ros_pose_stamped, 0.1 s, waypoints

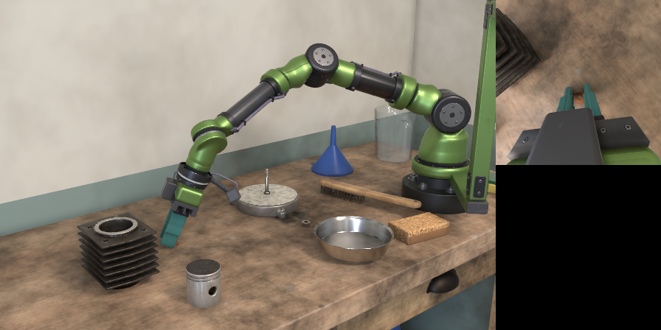R 568 299 17, 39 12 -91, 31 -95 0, 22. Camera 250 1325 509, 14 -94 -31, -99 -14 -2
pose: {position: {x: 0.5680, y: 0.2986, z: 0.0167}, orientation: {x: -0.966, y: -0.152, z: -0.205, w: 0.031}}
gripper: {position: 0.0224}

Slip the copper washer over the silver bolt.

pose: {position: {x: 0.5674, y: 0.2978, z: 0.0227}, orientation: {x: -0.966, y: -0.149, z: -0.208, w: 0.031}}
gripper: {position: 0.0175}
